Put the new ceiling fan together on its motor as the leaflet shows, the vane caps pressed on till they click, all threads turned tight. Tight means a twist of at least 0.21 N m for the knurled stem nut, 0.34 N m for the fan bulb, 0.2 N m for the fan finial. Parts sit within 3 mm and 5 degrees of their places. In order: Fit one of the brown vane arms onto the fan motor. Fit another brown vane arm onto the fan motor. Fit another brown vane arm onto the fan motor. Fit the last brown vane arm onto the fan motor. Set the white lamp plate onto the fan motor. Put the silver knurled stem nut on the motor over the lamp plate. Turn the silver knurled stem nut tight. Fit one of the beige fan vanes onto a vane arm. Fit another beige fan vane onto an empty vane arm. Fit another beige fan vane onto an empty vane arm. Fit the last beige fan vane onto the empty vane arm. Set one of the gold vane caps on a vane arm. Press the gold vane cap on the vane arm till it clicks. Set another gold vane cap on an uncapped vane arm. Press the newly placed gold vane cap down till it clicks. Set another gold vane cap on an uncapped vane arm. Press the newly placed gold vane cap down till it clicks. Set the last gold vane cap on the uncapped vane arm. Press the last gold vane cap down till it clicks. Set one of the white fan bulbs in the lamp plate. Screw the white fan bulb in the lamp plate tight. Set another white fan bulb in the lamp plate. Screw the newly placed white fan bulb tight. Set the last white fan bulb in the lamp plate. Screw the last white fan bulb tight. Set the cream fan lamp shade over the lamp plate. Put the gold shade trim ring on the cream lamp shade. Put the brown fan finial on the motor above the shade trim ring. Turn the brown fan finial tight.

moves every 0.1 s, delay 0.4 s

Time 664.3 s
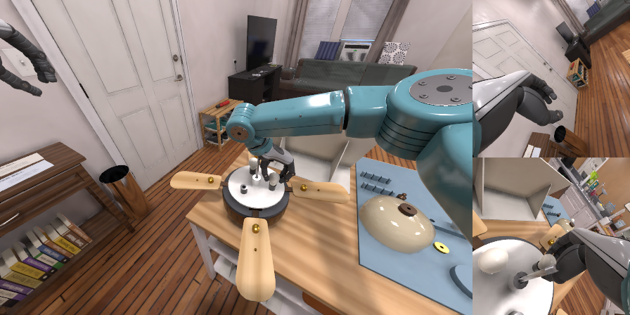C540 R529589336499600499600501508029t514525625i521569625m504567625e564523300 L403520332498594534505534406026t515474624i521432625m505432625e369524245 E500539

R501500499500445500500t500498499i500502500m500502499
R501500499500444500500i500500499e545494485
R501501499500444500500i500499500
R500500499500445501500e548502479
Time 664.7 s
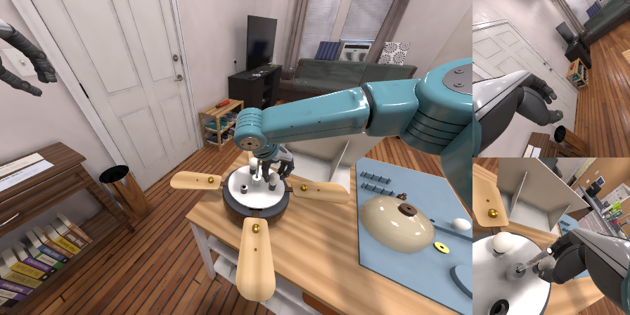C540 R530589337500600500581500559034t515522625i521572625m503570625e574518298 L403520332498594534505534406026t515474624i521432625m505432625e369524245 E500539

R501501499499445501500
R501500500500446500500m501501501
R501501500500452500500t500500501i500501500e526503483
R501501501500459501500
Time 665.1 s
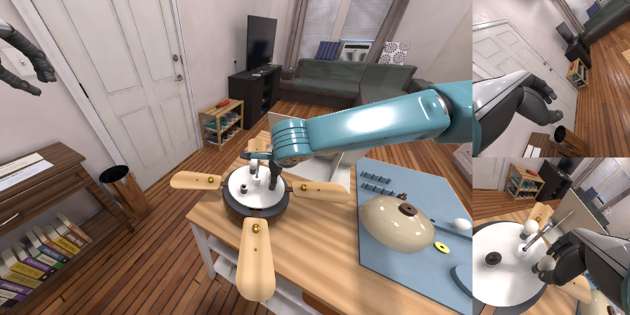C540 R530589336500600500511500599036t515521624i521572625m503571624e594517291 L403519332498594534505534406026t515474624i521432625m505432625e369524245 E500539

R500499501500464501500
R501499502500465501500
R501500502500466500500
R500500501500477500500
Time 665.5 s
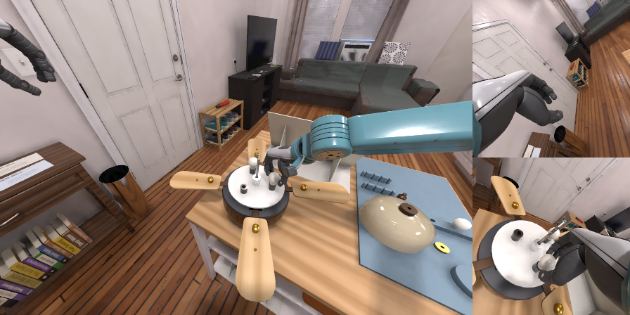C540 R530588336500600500443500582037t515521624i521572625m504572625e606519284 L403519332498594534505534406026t515474624i521432625m505432625e369524245 E500539

hold
R500500499501498500500
hold
hold
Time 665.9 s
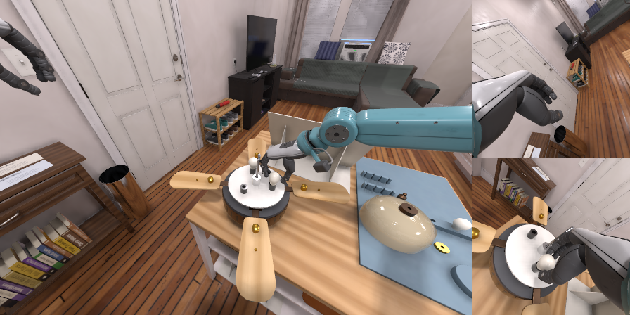C540 R530588336499600499414500550037t515521625i521573625m504572625e608525284 L403519332498594534505534406026t515474624i521432625m505432625e369524245 E500539

hold
hold
R500501500
hold
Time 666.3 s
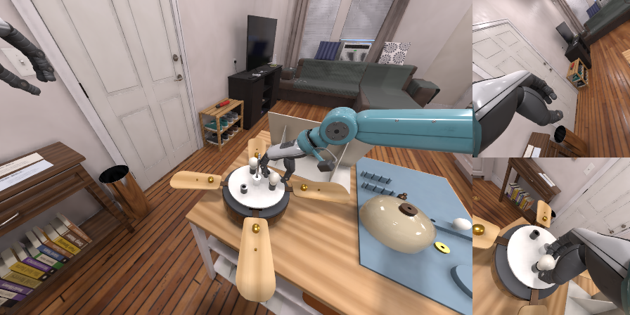C540 R530588336499600500413499549037t515521625i521573625m504572625e608525284 L403519332498594534505534406026t515474624i521432625m505432625e369524245 E500539

R500501499
hold
R500500500
hold
Rt501506500i500495500m500495500
hold
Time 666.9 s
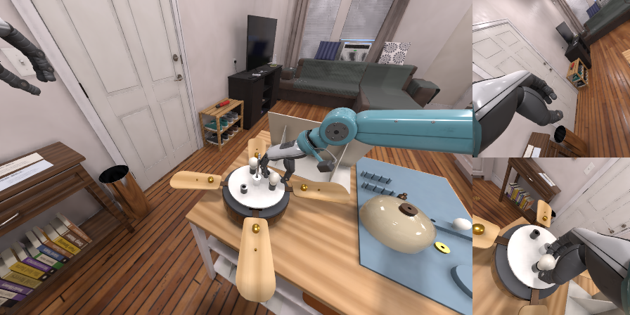C540 R530589336499600500413499549037t515521625i521573625m504572625e608525284 L403519332498594534505534406026t515474624i521432625m505432625e369524245 E500539

Rt500506500i500495500m500495500
Rt500501500i499500500
R500500500499507500500t501508498i499495499m500498499e499490499
R500500500499520500500t501516496i499490497m500496498
R500500499500530500500t502518495i500487497m500495498e494481498
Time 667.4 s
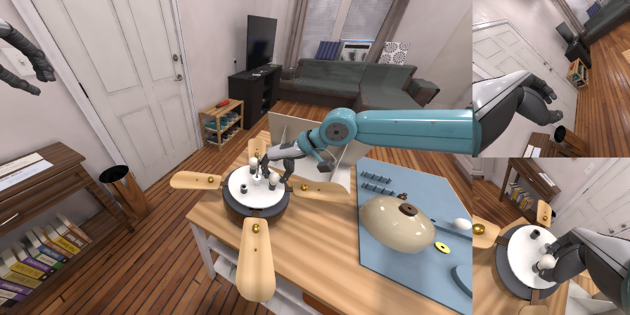C540 R530589336499600500413499549030t515524625i522570626m504569626e608525284 L403519332498594534505534406026t515474624i521432625m505432625e369524245 E500539

R499500499500534500500t501514496i500490497e496494501
R499500500500536500500t503514496e496503505
R499499500500540500500t503517495i499488497m500494498
R499499500500546500500t504519495i499487497e476494515
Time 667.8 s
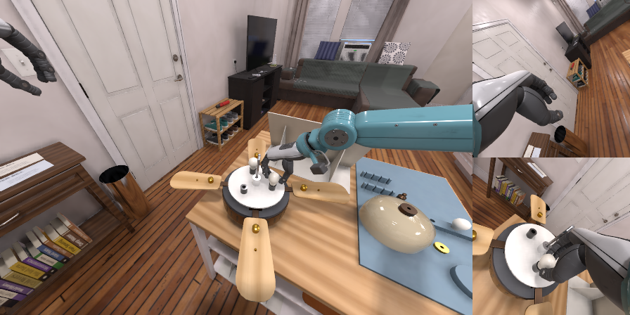C540 R530589336500600500427500569028t514526624i521569625m504568625e607520283 L403519332498594534505534406026t515474624i521432625m505432625e369524245 E500539

R499499500500552500500
R499499500500556500500e456492522
R499499501500554500500
R499499501500545500500
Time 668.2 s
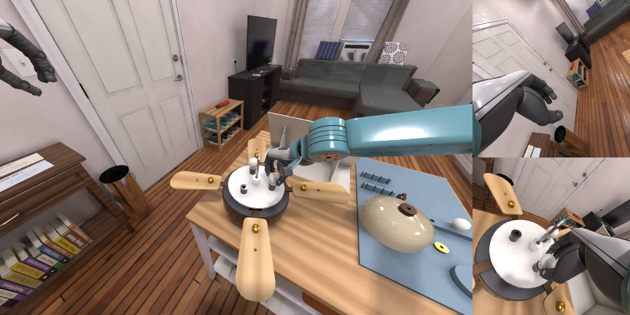C540 R530589336500600499478501597027t514526624i521569625m504567625e601520287 L403520332498594534505534406026t515474624i521432625m505432625e369524245 E500539

R499499500500537500500e467499511
R500499500499534500500
R499499501499530500500
R500499500499518499500
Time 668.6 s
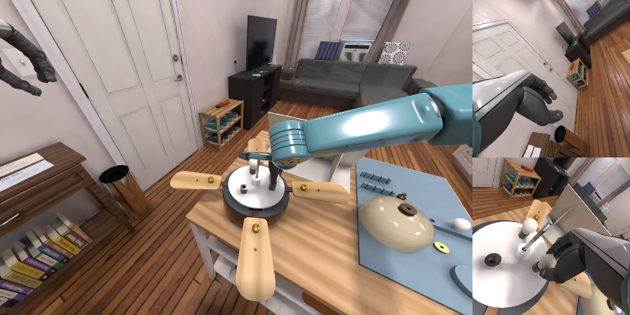C540 R530590336499600500549500587027t514526624i521569625m504567625e585518295 L403520332498594534505534406026t515474624i521432625m505432625e369524245 E500539

R500499500t507520494
R500499500500501500500
hold
hold
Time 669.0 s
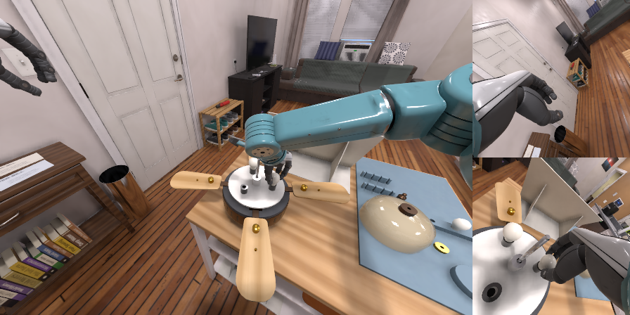C540 R529589336499600500578501562027t512526624i522568625m504567625e576519298 L403520332498594534505534406026t515474624i521432625m505432625e370524245 E500539

hold
Rt508518495i499489497
Rt504508498i499495499m500498499
Rt500499500i500501500m500501500
R500499500500498500500
R500499500500487500500t500499500i500502500m500502500
R500499500500474500500t500499500i500502500m500502500
R501499499500464500500t500497500i500503500m500504500e530493489
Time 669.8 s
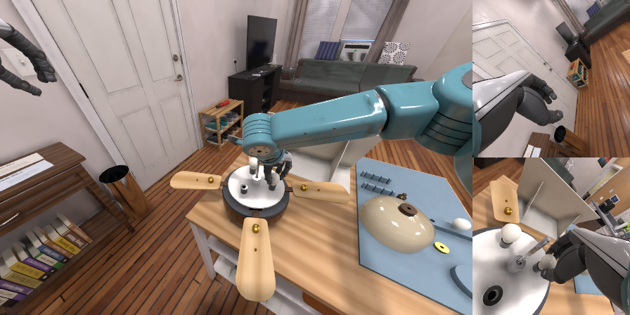C540 R529589336500600500579500561028t512526624i522568625m504568625e575519298 L403519332498594534505534406026t515474624i521432625m505432625e369524245 E500539

R501500499500462500500m500503500
R501500499500475500500i500501500
R500500500t501499500
Rt502499500i499500500
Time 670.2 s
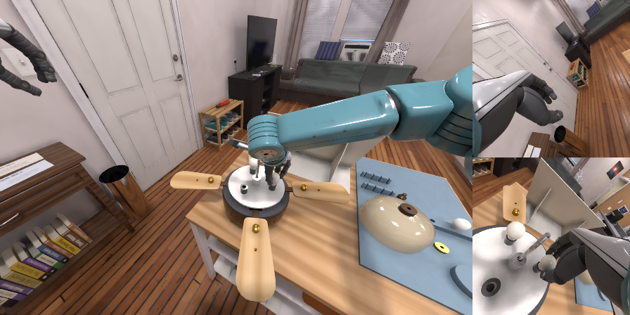C540 R529589336500600500561500579033t512523624i522571625m504570625e582518296 L403520332498594534505534406026t515474624i521432625m505432625e369524245 E500539

Rt503500500
Rt503504500i499497500m500497500
Rt502505500i500495500m500495500
Rt501505500i500495500
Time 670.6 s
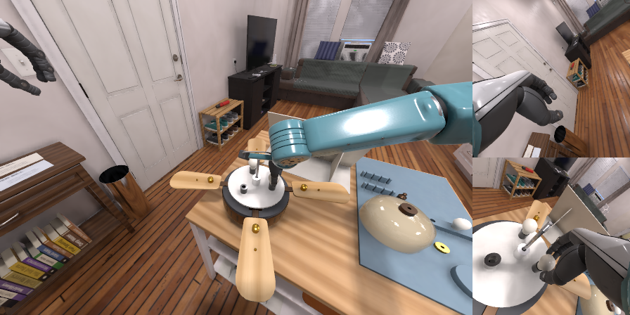C540 R530589336500600500535500594037t512521624i522573625m504573625e588517293 L403519332498594534505534406026t515474624i521432625m505432625e369524245 E500539

Rt500499500i500499500m500495500
Rm500495500
Rt501508498i499493498m500498499
Rt503525493i499483495m501493497
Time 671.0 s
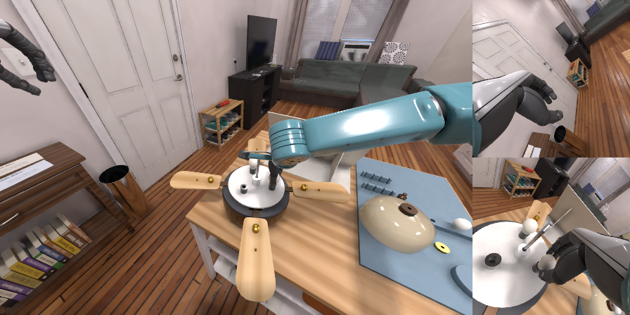C540 R530589336500600500535500594031t515524624i521570626m504569625e588517293 L403519332498594534505534406026t515474624i521432625m505432625e369524245 E500539

Rt504533489i499478493m501490496
Rm501490496
Rt503530489m500490496
Rt503530489i499478493m500490496
Rt504531488m500489496
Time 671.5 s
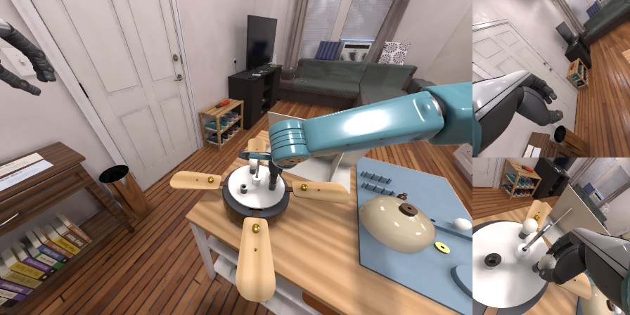C540 R530589336500600500535500594026t515526624i521568625m504566625e588517293 L403519332498594534505534406026t515474624i521432625m505432625e369524245 E500539

R500499500500502500500t504532488i499477492
R500499500500508500500t504533487
R500499500500514500500t505535486i498475491m501488496
R500499500500517500500t506539482i498473489m501486494
R500499500500518500500t508541481i498471488m501485494
R501499500500517500500e485498504
R501498500500514500500t511540481
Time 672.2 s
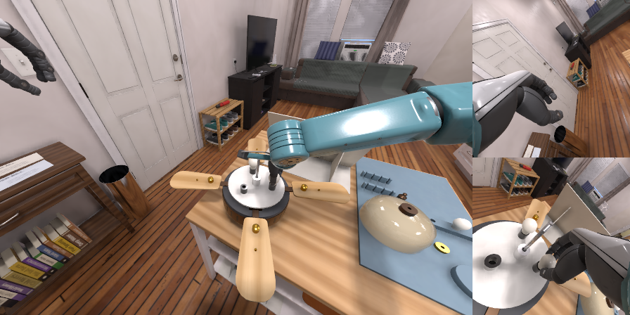C540 R530589336500600500542500591026t513526624i522568625m504567625e585518294 L403519332498594534505534406026t515474624i521432625m505432625e369524245 E500539

R501498500499513500500t513540481
R501498500499513500500
R501498499500513500500t515541481
R501498499500512499500
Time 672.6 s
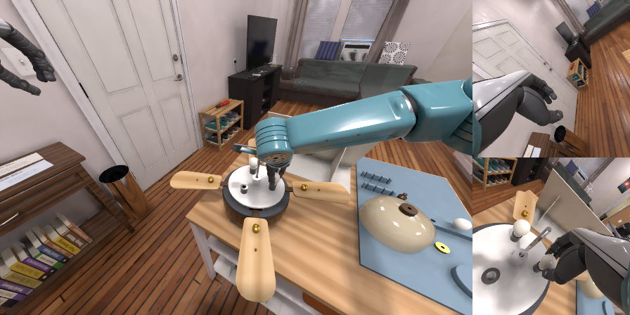C540 R529589336499600500563500578025t508527623i523567625m504567625e580518296 L403519332498594534505534406026t515474624i521432625m505432625e369524245 E500539

R501498499500509499500
R501498499500507500500t517541480
R501498499499506500500
R501498499499505500500
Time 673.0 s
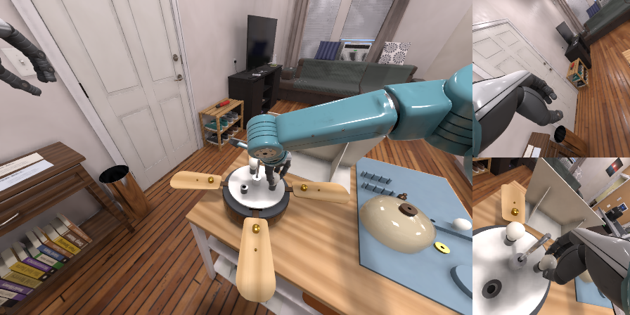C540 R529589336499600500575501566024t508527623i523566625m504567625e576519297 L403519332498594534505534406026t515474624i521432625m505432625e370524244 E500539

R501498499500505500500t519541480
R501498499500505500500
R501498499499505500500
R500500499500499500500
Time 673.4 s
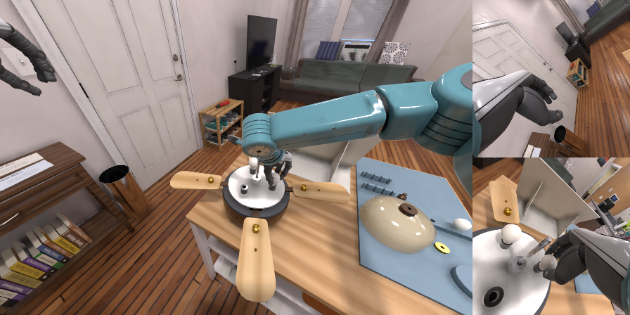C540 R529590336500600500581500559024t508528623i524566625m504567625e574520298 L403519332498594534505534406026t515474624i521432625m505432625e369524244 E500539

Rt520541479
hold
R500499500
hold
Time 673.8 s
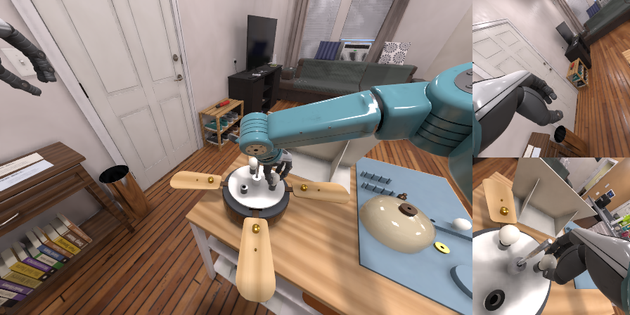C540 R529590336500600500583500555024t508528623i524566625m504567625e574520298 L403519332498594534505534406026t515474624i521432625m505432625e369524244 E500539

R500499500500501500500t515530488i496479492m500489495
R500499500500498500500t505509498i499494498m500497499
R500499500500494500500t500499500i500501500m500501500
R500499499500492500500t500499500i501501500m500502500
R500499500500492500500t500499500i500502500m500502500
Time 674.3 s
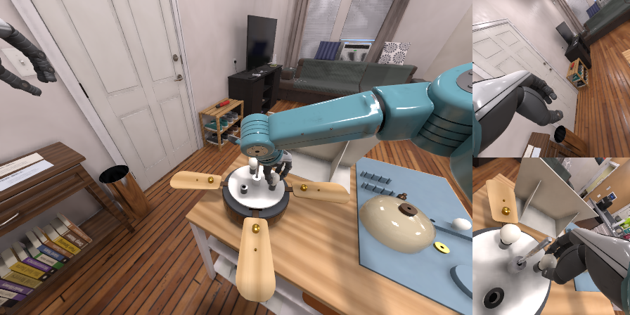C540 R529590336500600501581500558024t510528623i523566625m504567625e574520298 L403519332498594534505534406026t515474624i521432625m505432625e369524245 E500539

Rt500499500i500502500m500502500
R500498500t501494500i500506500m501506500
R500492500499504500500t503493500i499507500m500506500
R500483500499508500500t504494500i498505500
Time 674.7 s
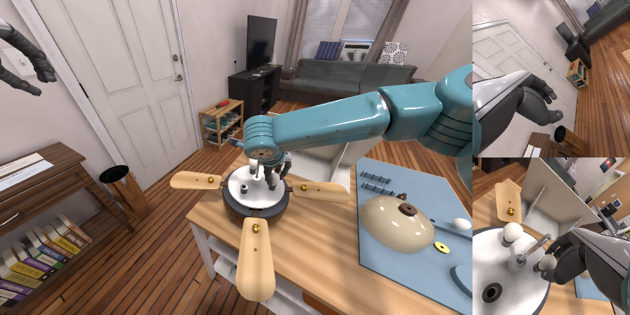C540 R529590336500600501574499567029t511525624i524569625m504569625e576519298 L403519332498594534505534406026t515474624i521432625m505432625e369524245 E500539

R500472500500510500500t503498500i498500500m500501500
R504466499500510500500t502501500e499481493
R517476497500508500500m500499500
R532490495500505500500
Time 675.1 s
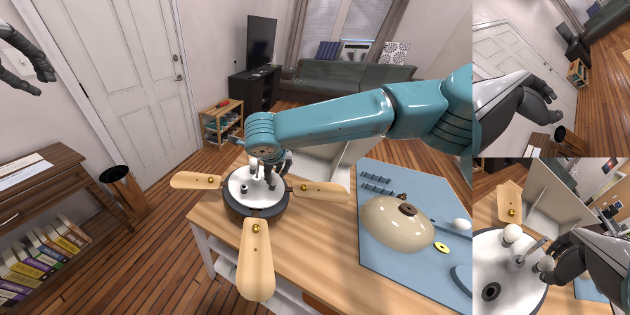C540 R529586336500600500577500563042t513518624i523575625m504575625e576518297 L403519332498594534505534406026t515474624i521432625m505432625e369524245 E500539

R549503492500504500500
R559508491500504500500
R563511490500504500500e552506476
R564511490500504500500e550508472
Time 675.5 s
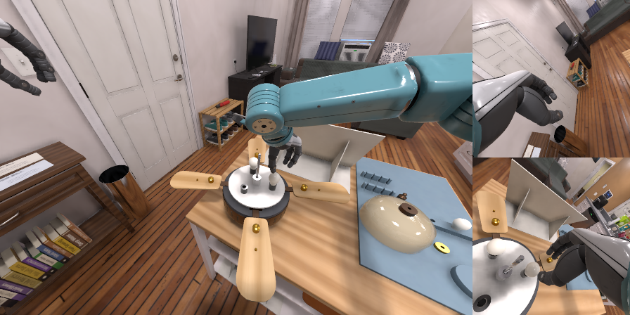C540 R536576335500600500584500554040t515519624i522574625m504574625e581512294 L403519332498594534505534406026t515474624i521432625m505432625e370524245 E500539

R564511489499505499500e548511469
R564511489499505499500e544512466
R564512490500504500500e540514463
R564511490500504500500
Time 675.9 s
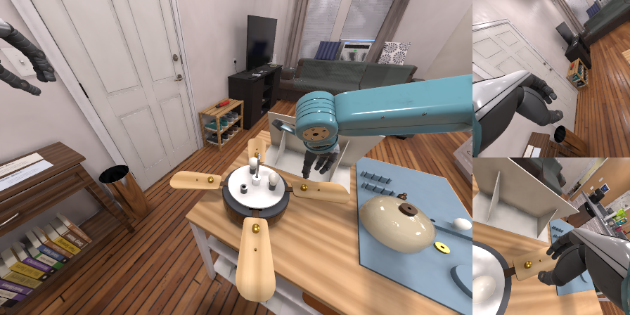C540 R559579332499600501587500550040t515519624i522574625m504574625e597514288 L403519332498594534505534406026t515474624i521432625m505432625e369524245 E500539

R564511489500505499500
R564511489500505499500
R563511490500504499500
R564511490500504499500
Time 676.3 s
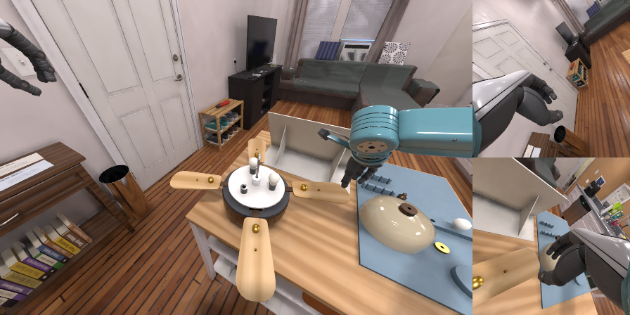C540 R590585327499600500590501543040t515519624i522574625m504574625e621522269 L403519332498594534505534406026t515474624i521432625m505432625e369524245 E500539

R564511490500505499500
R564511490500505500500
R564511489500505500500
R564512489500505499500
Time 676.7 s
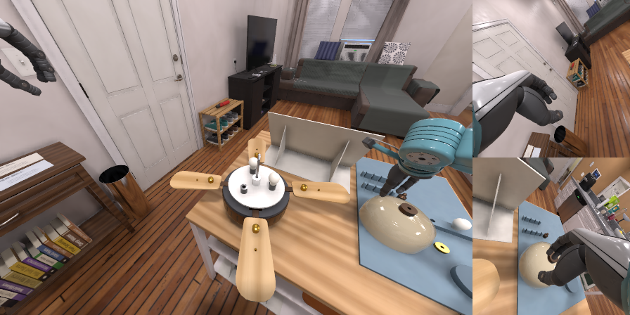C540 R617590323500600500593500537040t515519624i522574625m504574625e632532251 L403519332498594534505534406026t515474624i521432625m505432625e369524245 E500539

R564511490501504499500
R564511490501504499500
R564511490500505499500
R561510491500504499500
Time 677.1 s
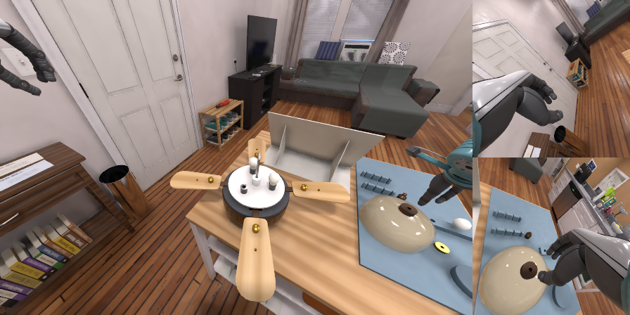C540 R645595319500600499595501530040t515519624i522574625m504574625e636540239 L403519332498594534505534406026t515474624i521432625m505432625e369524245 E500539

R554510492501504499500
R543511494501503499500
R524515497
R509516500
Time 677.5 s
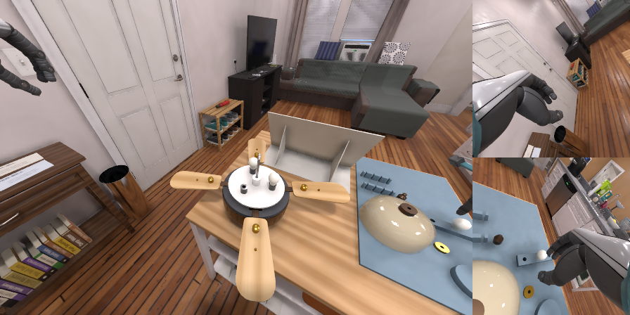C540 R669599315500600499597500525040t515519624i522574625m504574625e636542236 L403519332498594534505534406026t515474624i521432625m505432625e369524245 E500539

R501511501
R500504501500501500500
R499500501
hold
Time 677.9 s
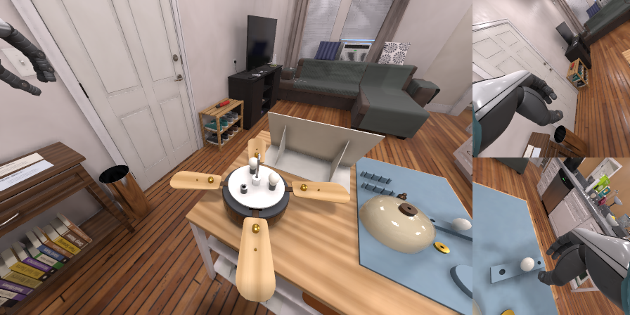C540 R684605312500600500598500522040t515519624i522574625m504574625e636542239 L403519332498594534505534406026t515474624i521432625m505432625e369524245 E500539

hold
hold
hold
R500505503500499500500t500497500i499503500m500503500
